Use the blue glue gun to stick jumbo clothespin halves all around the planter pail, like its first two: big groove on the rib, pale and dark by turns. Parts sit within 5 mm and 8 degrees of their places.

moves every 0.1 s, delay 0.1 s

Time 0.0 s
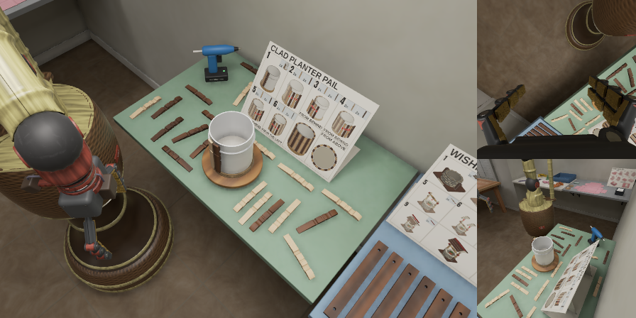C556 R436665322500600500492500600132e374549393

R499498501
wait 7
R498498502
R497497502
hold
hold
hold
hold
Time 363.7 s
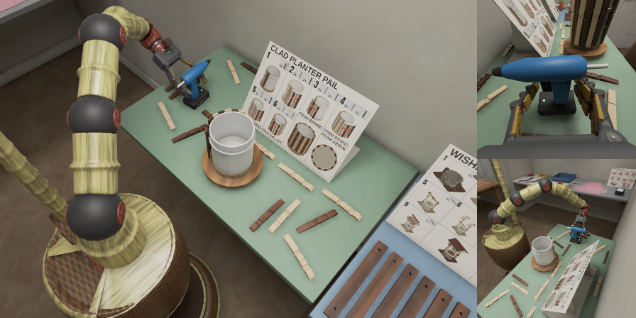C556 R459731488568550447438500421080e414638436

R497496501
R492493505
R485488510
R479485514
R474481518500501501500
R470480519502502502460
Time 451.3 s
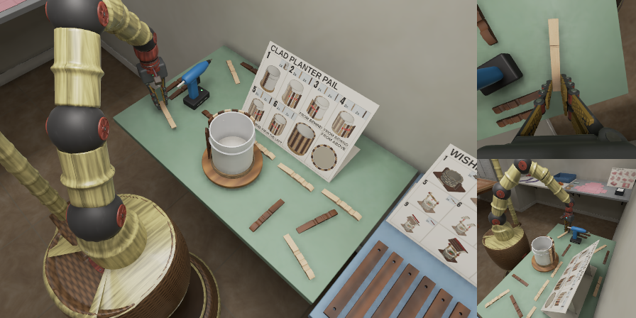C556 R426742480502600495411500454018e420602405

R518485468481488488500
R524491460476484483500
R528496455474482479500
R529496454474482476500
R529495453475482475500
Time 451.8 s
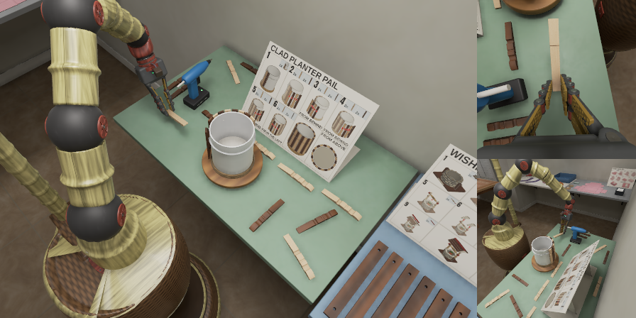C556 R436737463529590467424500435018e417604408

R529495454477481473500
R529495455479481471500
R528495455481481470500
R528494455483481469500
R528494456485482469500
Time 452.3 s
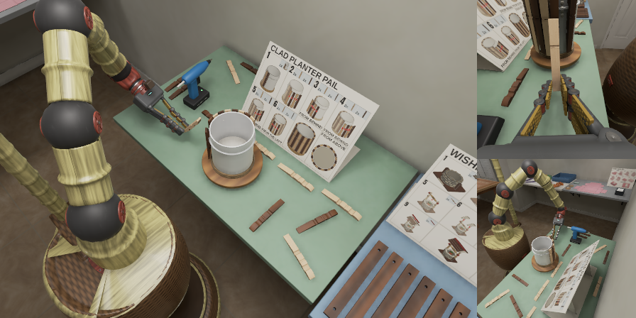C556 R451735440576548456449500414018e406613415

R528496461489484472500
R527497468492486478500
R522497478495491486500
R516498487498496493500
R508499494500499497500
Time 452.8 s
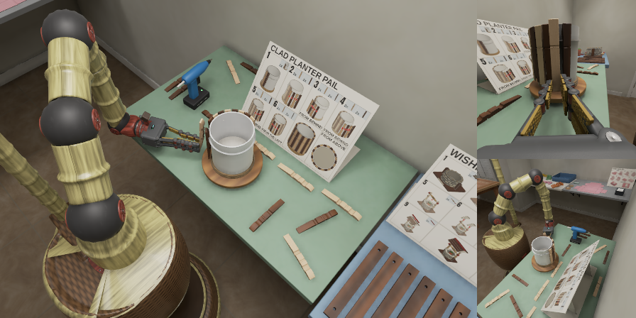C556 R465733422596504473473500404018e402628423

R503499497
hold
hold
R502499497500499500500
R504500495
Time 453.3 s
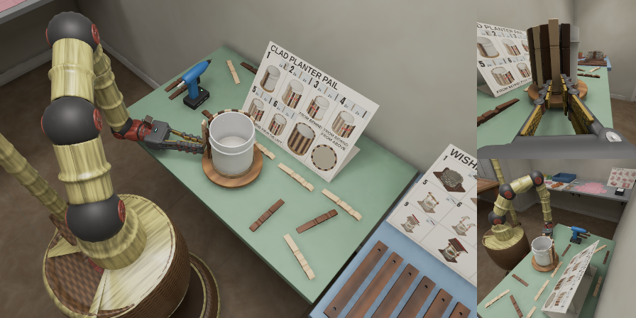C556 R467733421597501474474500403018e403629423

R505501495499499500500
R505500496
R504499497500499500500
hold
R501498498
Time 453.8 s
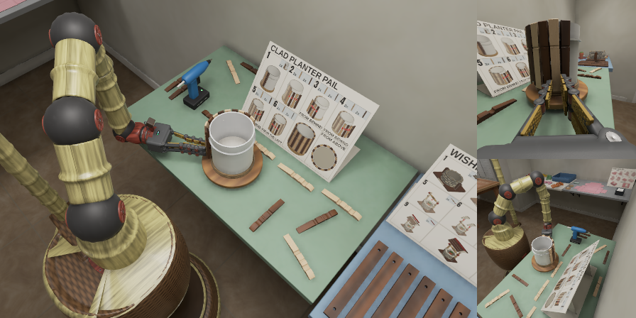C556 R470734420597501476476499403018e404630424

R501498499
R502499498
R502499498
hold
R501498499
